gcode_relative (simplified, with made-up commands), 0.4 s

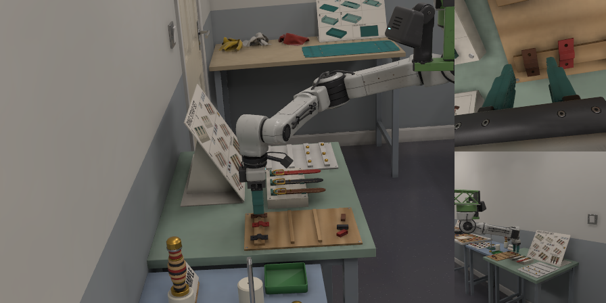R 868 275 42, 0 0 -100, -21 98 0, 46. Base. Camera 489 1775 805, 27 -89 -36, -96 -26 -9

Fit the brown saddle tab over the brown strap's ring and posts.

G91 G1 X-0.1 Y0.6 Z-5.7
